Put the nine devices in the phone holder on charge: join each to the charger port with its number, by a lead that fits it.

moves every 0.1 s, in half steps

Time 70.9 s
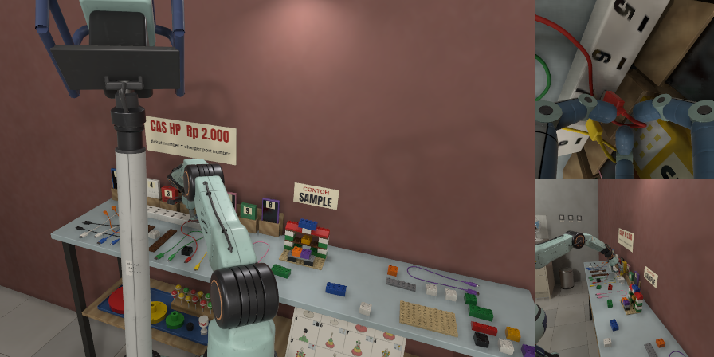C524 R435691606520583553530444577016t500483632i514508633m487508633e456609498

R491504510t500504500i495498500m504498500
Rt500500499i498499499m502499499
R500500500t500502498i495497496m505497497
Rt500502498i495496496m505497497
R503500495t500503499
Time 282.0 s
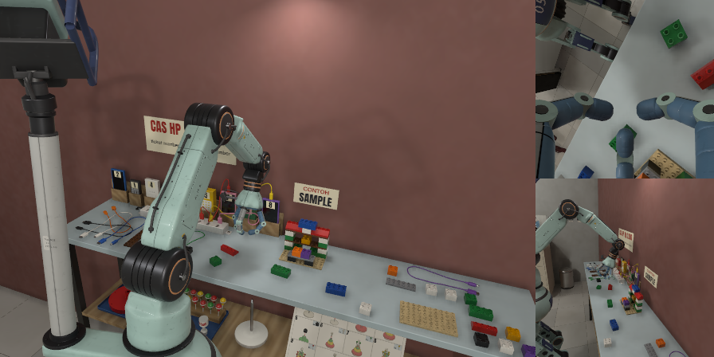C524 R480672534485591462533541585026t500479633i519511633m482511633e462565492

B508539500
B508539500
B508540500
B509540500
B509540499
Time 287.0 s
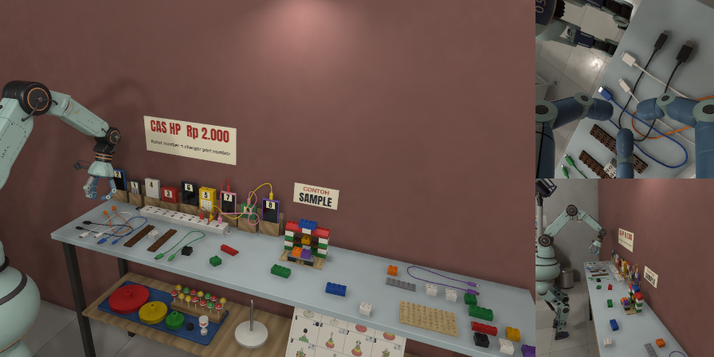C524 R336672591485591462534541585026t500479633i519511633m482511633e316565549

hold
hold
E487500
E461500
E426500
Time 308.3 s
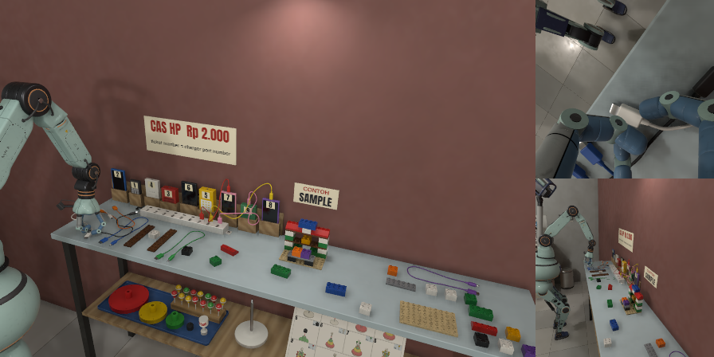C524 R328703576494597475525525594021t500505617i523513632m477511632e314567552

R503484510475496506500t500478514i496498500m505499501
R503488508476496505500t500486509
R501492504485498503500t500491505
Rt500495503
hold
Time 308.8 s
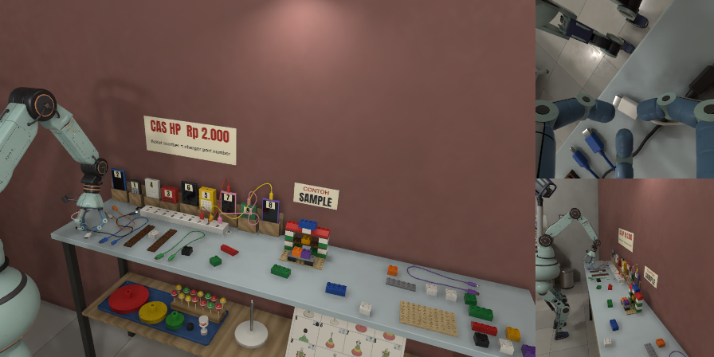C524 R328700578491591460521541589026t500480632i519511632m481510633e315572556

hold
Rt500506502
Rt500504504
Rt500509499
Rt500512495
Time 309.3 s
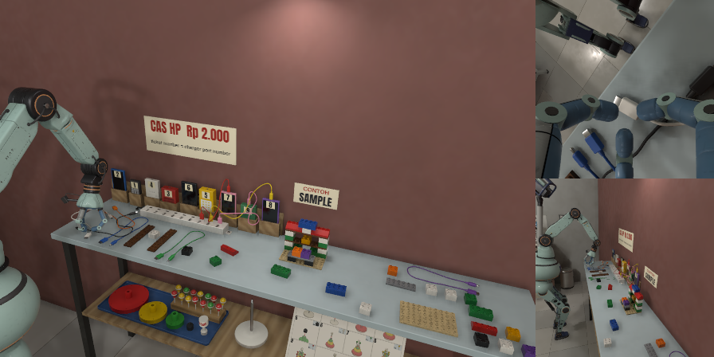C524 R328700578491591460521541589022t500486634i519511632m481510633e315572556

Rt500512494
Rt500511494
Rt500511493
Rt500511493
Rt500510492
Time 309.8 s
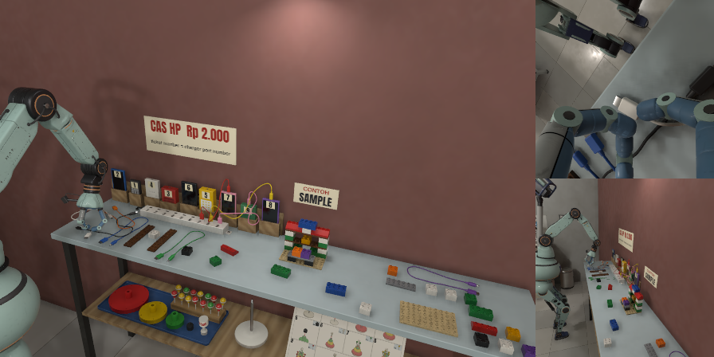C524 R328700578491591460521541589015t500505624i519511632m481510633e315572556

Rt500510492
Rt500509491
Rt500509491
Rt500508492
Rt500508491
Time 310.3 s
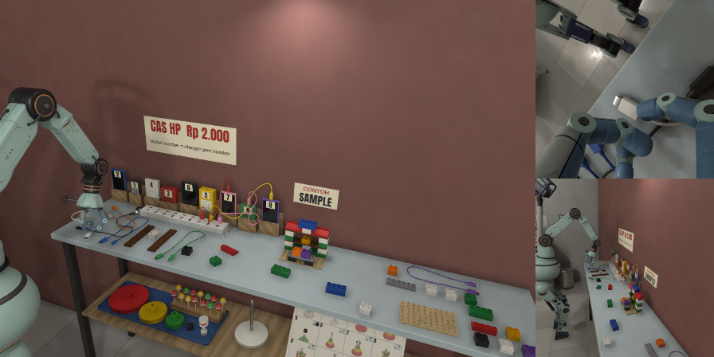C524 R328700578491591460521541589024t500518611i519511632m481510633e315572556

Rt500507491
Rt500507491
Rt500506492
hold
Rt500502498
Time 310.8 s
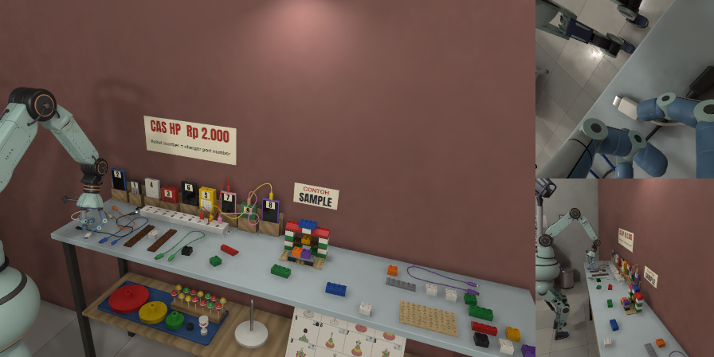C524 R328700578491591460521541589031t500527599i519511632m481510633e315572556

hold
Rt500500501
Rt500500502
hold
Rt500501503
Rt500501502
R500502500500498500500t500500499
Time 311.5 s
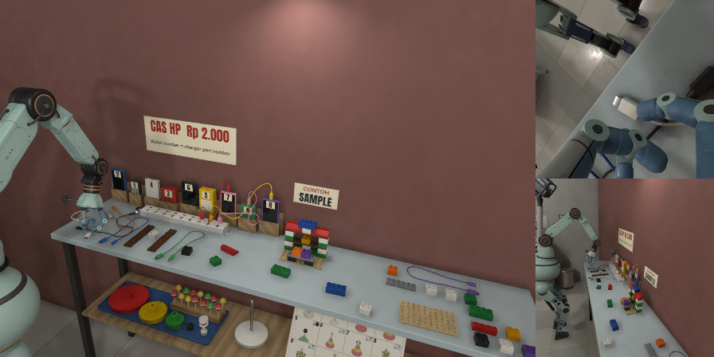C524 R328700578491591460521541589031t500528603i519511632m481510633e315572556

R499508496501486502500
R499514491501476502500
R499518488500476500500
R499520491500482500500
R499518496500490500500t500500501
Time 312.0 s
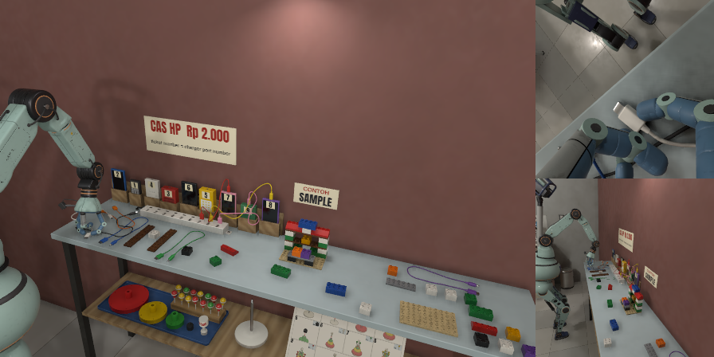C524 R328705575497591460505541591031t500528600i519511632m481510633e314573558

R502514499t500500502
R500508500
hold
Rt500500499i500501501
Rt500500498
hold
R499500498500502500500
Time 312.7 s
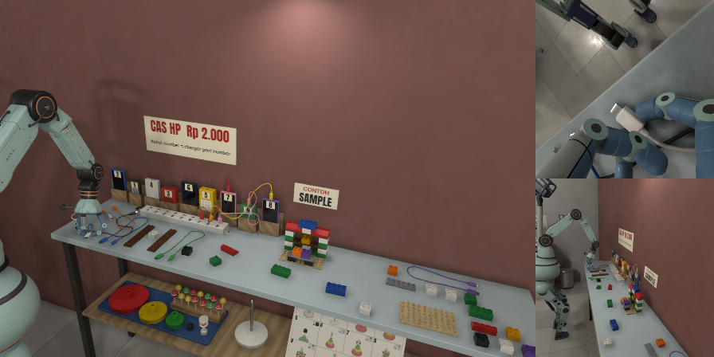C524 R328706576498592460505540591030t500528600i518510632m482510632e314574559

R500498497500504500500t500500501
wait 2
Rt500500498
Rt500499498
Ri496498501m504498501
Rt500500499
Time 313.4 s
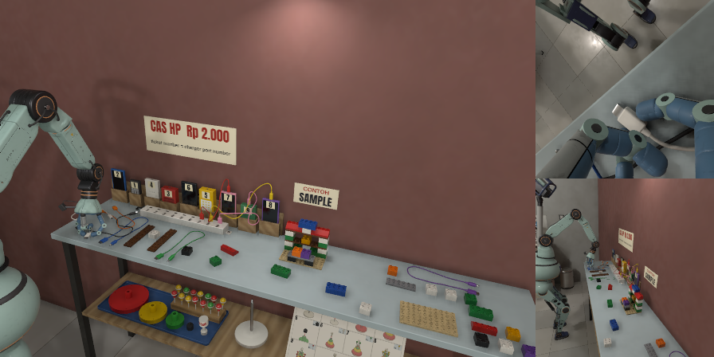C524 R328706575497592460506540591028t500527600i517510633m483510633e314573558

Ri496498501m507496495
Ri496498501m507496495
Rt500500501i494497497m508496495
Rt500500502i492496495m508498495
Rm509499495
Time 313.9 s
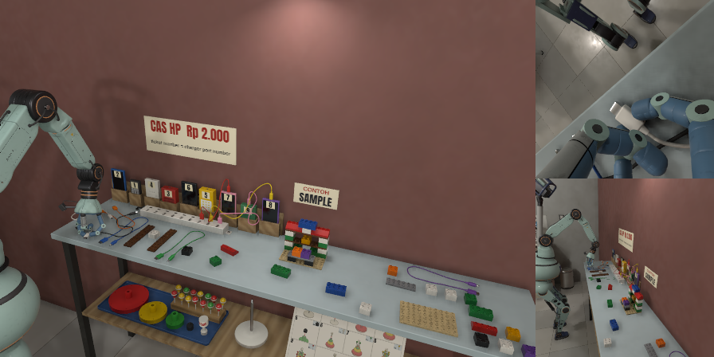C524 R328706575497592460506540591024t500528601i516507634m486506631e314573558

Rt500500498i492498495m508500495
Rt500499498
Ri492500496
Rt500499499
hold
hold
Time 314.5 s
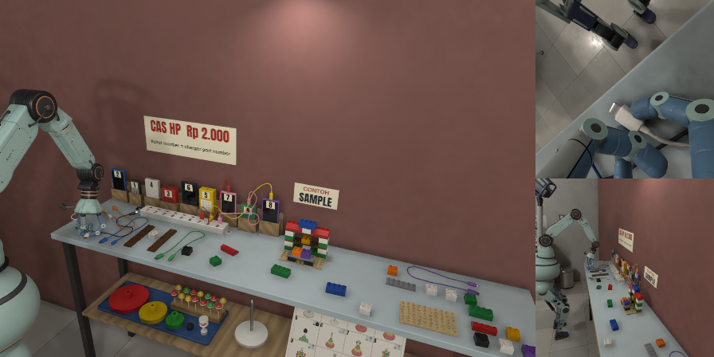C524 R328706575497592460506540591023t500527598i516506633m486506631e314573558

R498486501
R498468504
R496450508507500503500
R495436511516502505500
R495424511530502511500
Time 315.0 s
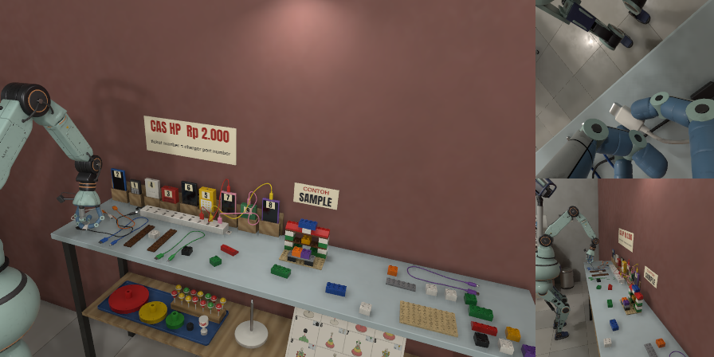C524 R327696577495594465506535594023t500526598i516506633m486506631e312566551

R496418515542502514500
R497422520549504516500
R496432522549504516500
R499438526549502516500
R499444526549502516500
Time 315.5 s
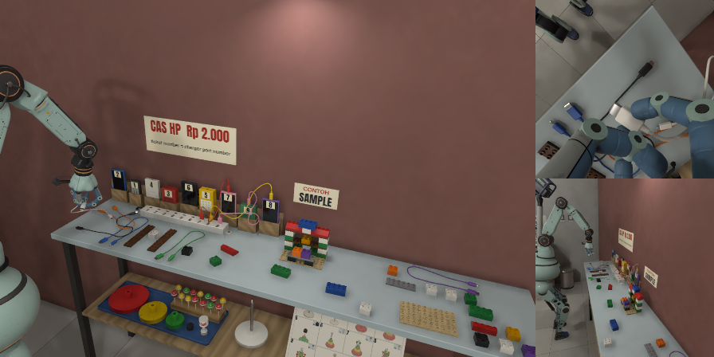C524 R326676584481598508506493600023t500527598i516506633m486506631e308550528

R498446528552502517500
R499446530552502517500
R501446532552504517500
R500446534551504515500
R500444534551502515500
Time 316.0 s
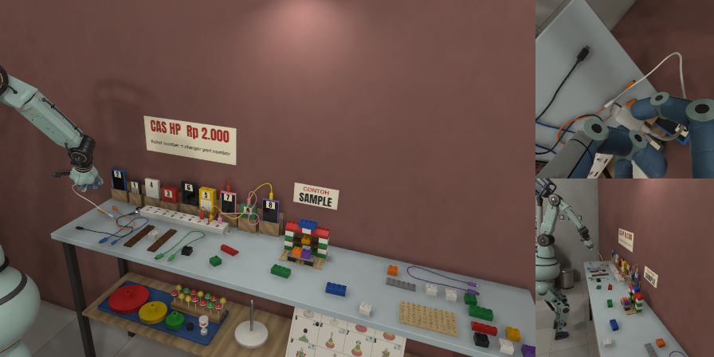C524 R325661593469580551514451586023t500526598i516506633m486506631e306546518

R503440535552502517500
R505434534552502517500
R507426534551502515500
R508416539545502514500
R509408540537502513500
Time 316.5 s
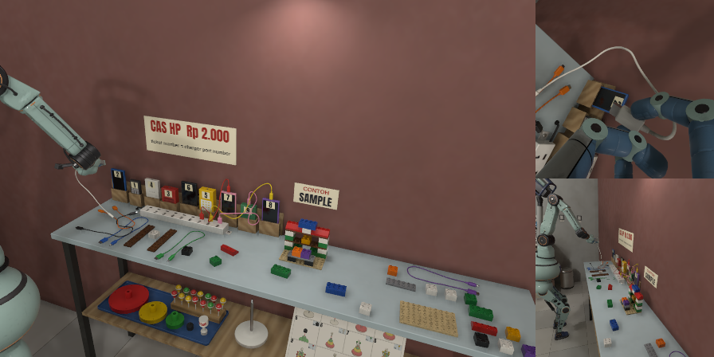C524 R327641604462546580524421557023t500527598i516506633m486506631e308546517

R510402537521500509500
R512398533
R513394525
R513396515
R516396508
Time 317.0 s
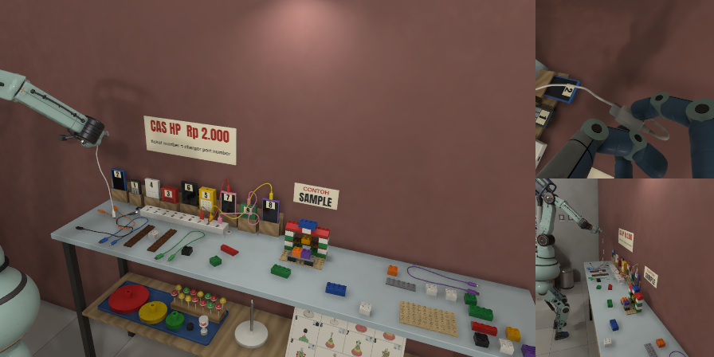C524 R331613612461537584528417549023t500526598i516506633m486506631e301543509

R518398504
R517406503
R514424499
R513442498
R510458500
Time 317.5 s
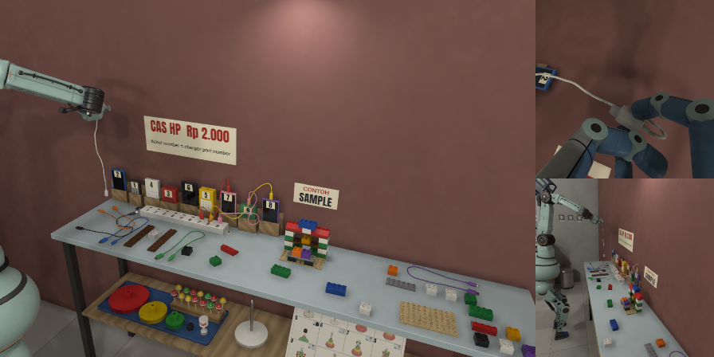C524 R335591612461537584528417549023t500527598i516506633m486506631e297542505

R506476501
hold
hold
hold
hold
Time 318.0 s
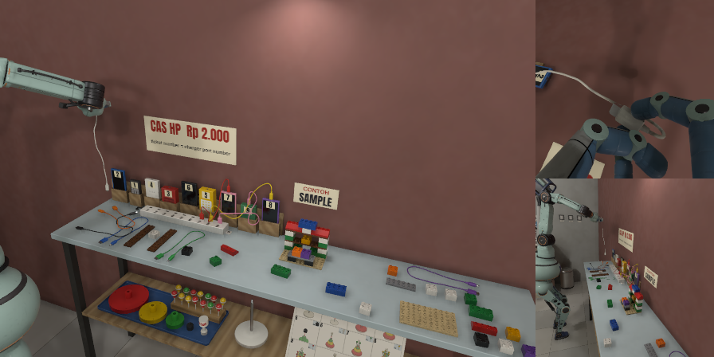C524 R336588612461537584528417549023t500526598i516506633m486506631e296542505

hold
hold
hold
hold
hold
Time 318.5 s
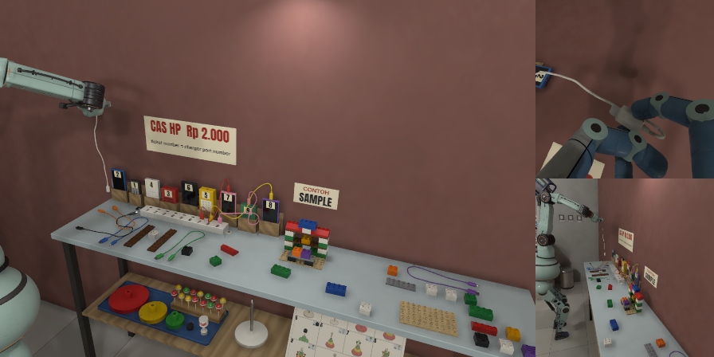C524 R336588612461536584528417549023t500527598i516506633m486506631e296542505

hold
hold
hold
hold
hold
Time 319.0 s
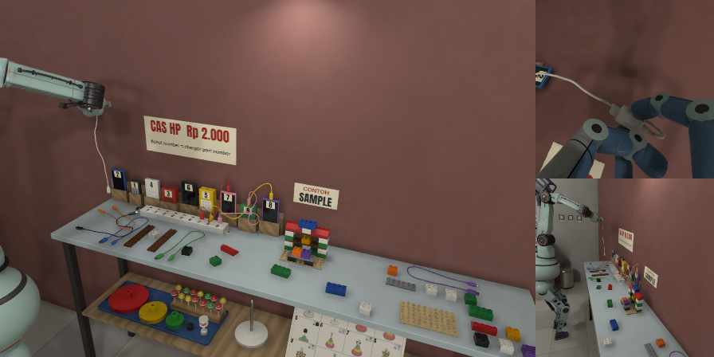C524 R336588612461536584528417549023t500526598i516506633m486506631e296542505

hold
hold
hold
hold
hold
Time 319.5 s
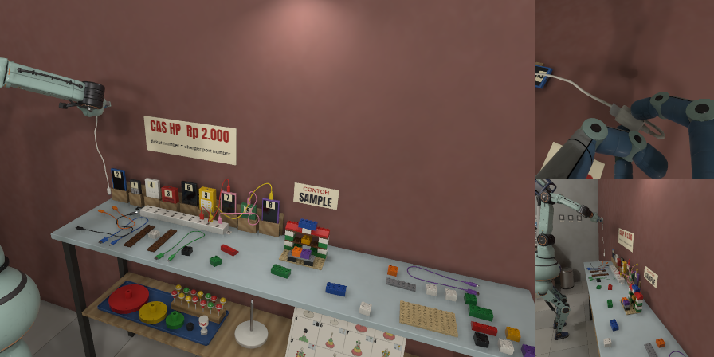C524 R336588612461536584528417549023t500527598i516506633m486506631e296542505

hold
hold
hold
hold
hold
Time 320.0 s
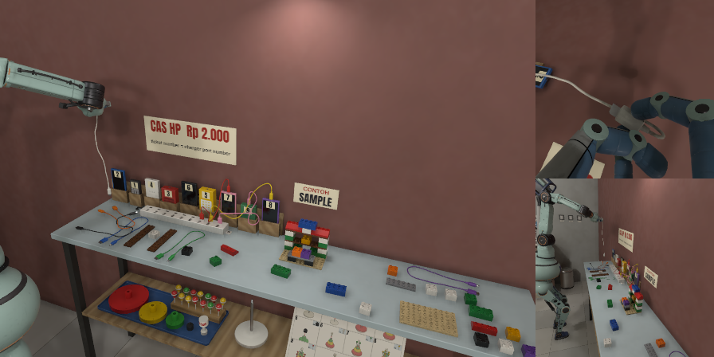C524 R336588612461536584528417549023t500526598i516506633m486506631e296542505

hold
hold
hold
hold
hold
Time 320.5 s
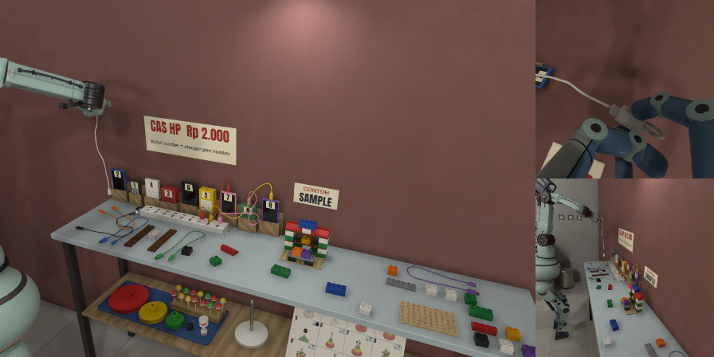C524 R336588612461536584528417549023t500527598i516506633m486506631e296542505

hold
hold
hold
hold
hold
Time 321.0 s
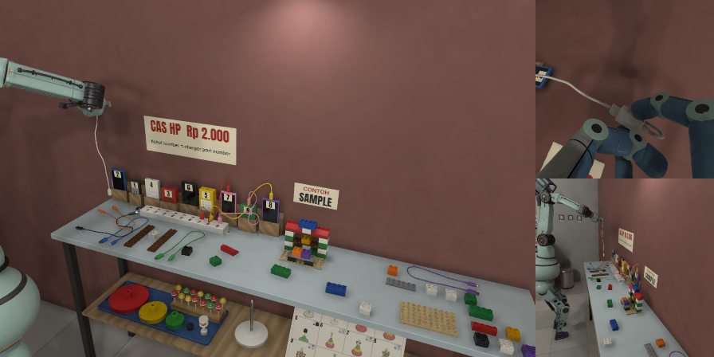C524 R336588612461536584528417549023t500526598i516506633m486506631e296542505

hold
hold
hold
hold
hold
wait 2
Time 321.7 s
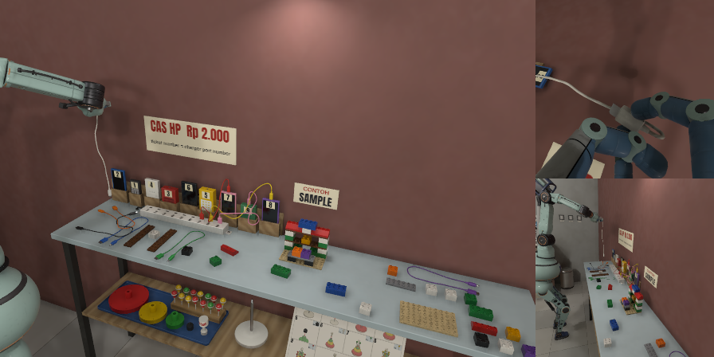C524 R336588612461536584528417549023t500527598i516506633m486506631e296542505

hold
hold
R507498493
R515496487500502500500
R525494480500504500500
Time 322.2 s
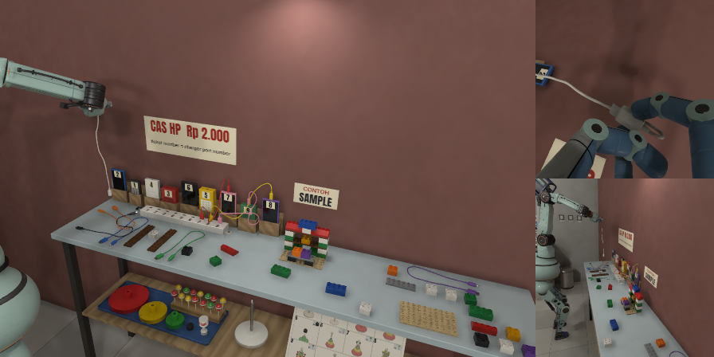C524 R338587610461536585528417548023t500527598i516506633m486506631e296542505

R533494474500504500500
R546492462500506500500
R558490451499508498500
R569488442499510498500
R574490439500512500500
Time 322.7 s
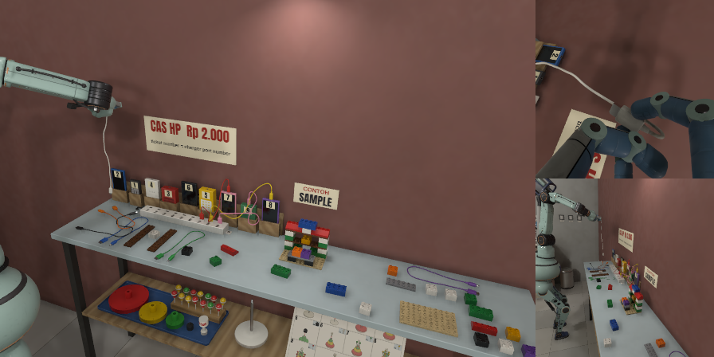C524 R353584598468537587531417546023t500527598i516506633m486506631e297542504

R576492435500514500500
R578492434500516500500
R576496435500516500500
R575498436500516500500
R576500435500518500500
